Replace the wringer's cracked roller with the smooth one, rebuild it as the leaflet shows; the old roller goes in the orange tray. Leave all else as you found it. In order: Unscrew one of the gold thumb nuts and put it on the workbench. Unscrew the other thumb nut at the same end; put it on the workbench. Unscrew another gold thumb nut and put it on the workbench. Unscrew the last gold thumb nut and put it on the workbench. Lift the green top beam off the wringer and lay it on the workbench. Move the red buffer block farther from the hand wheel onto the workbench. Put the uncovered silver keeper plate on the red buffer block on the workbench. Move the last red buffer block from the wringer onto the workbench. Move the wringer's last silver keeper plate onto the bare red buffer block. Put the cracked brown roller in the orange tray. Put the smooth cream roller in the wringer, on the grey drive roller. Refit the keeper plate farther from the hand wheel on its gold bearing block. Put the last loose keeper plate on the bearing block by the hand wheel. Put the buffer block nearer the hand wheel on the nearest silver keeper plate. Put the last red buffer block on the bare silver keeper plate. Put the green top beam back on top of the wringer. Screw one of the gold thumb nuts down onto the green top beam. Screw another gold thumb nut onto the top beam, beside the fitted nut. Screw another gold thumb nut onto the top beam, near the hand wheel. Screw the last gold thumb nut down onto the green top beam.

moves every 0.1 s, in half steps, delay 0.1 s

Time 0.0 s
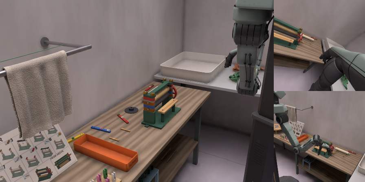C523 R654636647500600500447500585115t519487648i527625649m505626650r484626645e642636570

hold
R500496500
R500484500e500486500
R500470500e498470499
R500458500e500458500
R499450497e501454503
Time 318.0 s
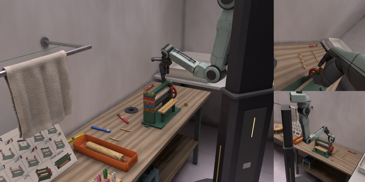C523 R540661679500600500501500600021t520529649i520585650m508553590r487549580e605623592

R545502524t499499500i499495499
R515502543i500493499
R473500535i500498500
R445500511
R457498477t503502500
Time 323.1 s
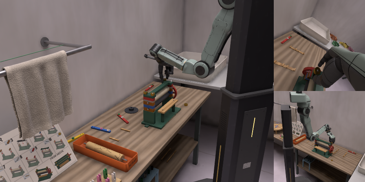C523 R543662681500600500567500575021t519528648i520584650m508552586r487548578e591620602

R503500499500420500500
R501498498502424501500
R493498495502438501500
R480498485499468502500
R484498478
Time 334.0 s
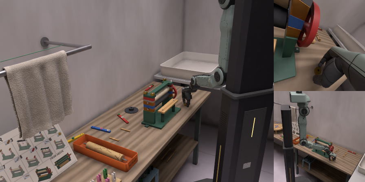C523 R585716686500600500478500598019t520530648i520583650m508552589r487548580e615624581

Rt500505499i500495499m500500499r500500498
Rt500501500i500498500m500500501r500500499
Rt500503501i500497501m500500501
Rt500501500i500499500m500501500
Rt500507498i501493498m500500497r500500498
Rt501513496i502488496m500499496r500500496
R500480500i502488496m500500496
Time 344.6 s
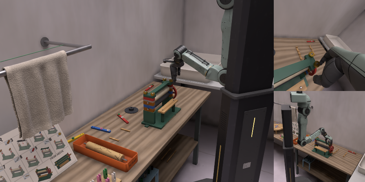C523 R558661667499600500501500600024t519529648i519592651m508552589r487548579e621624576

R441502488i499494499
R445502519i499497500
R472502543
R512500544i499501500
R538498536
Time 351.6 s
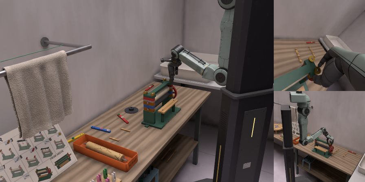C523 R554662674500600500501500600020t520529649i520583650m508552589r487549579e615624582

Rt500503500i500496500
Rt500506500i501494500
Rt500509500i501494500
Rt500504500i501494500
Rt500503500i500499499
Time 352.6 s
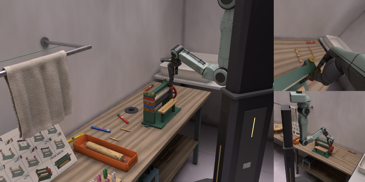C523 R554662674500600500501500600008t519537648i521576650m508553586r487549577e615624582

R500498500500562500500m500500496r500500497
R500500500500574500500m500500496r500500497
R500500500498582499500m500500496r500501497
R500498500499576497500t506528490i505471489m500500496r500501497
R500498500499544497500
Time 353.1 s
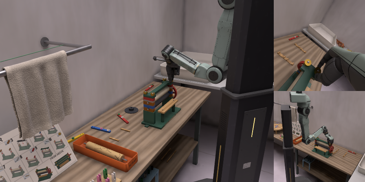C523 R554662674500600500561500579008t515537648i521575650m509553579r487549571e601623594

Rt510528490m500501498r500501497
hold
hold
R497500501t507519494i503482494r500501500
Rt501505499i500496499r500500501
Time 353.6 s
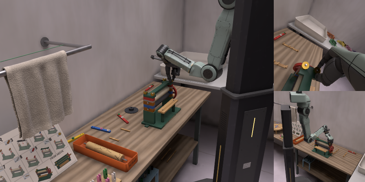C523 R555662674501600500570500571008t515537648i521574649m509554576r487551568e600622595

Rt499500500i500501500
Rt500499500
R497500501
Rt501499500i500500499
Rt501497500i500503500
Rt503492500i499508500m500499505r500499504
Rt504489500i499512500m500500507r500499506
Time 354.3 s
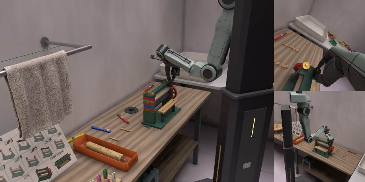C523 R554662674500600500570500571015t514533648i521579650m509554576r487550569e599622595

R502494501t504489500i499512500m499500507r500499507
R503470499500494500500m499500507r500499506
R503442499500484500500m500499506r500499504
R510428497500462500500r500500503
R523428495500442500500t500499501m500500502
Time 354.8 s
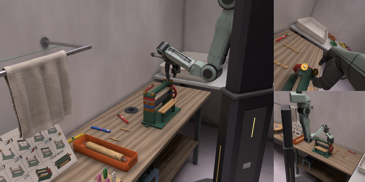C523 R554655674500600500566500575033t519521648i519593650m508553587r487548578e600622595

R536438493500432500500
R545450492500432500500
R550464490502434501500t501500500
R553476489500438500500
R555486489500446500500
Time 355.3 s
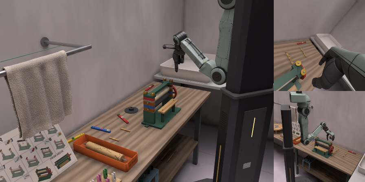C523 R564640672500600500511500599034t519520649i519593650m508553589r487549580e613624584

R556492490500452500500
R555496489500458500500
R534496493502474501500
R511498498
hold
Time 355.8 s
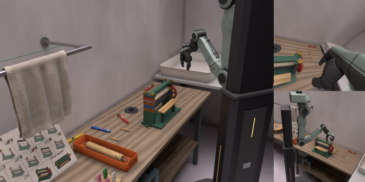C523 R578637670499600500470499595034t520520649i519593650m508553589r487549580e618624573

hold
hold
hold
hold
hold
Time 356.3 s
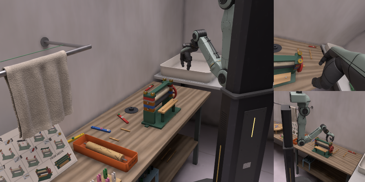C523 R577637670500600500470500595034t520520649i519593650m508553589r487549580e618624574

hold
hold
hold
hold
hold
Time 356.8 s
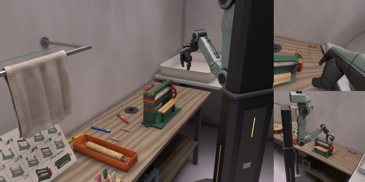C523 R577637670500600500470500595034t520520649i519593650m508553589r487549580e618624574

hold
hold
hold
hold
hold
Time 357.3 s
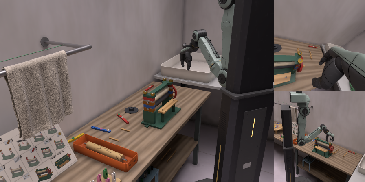C523 R577637670500600500470500595034t520520649i519593650m508553589r487549580e618624574

done
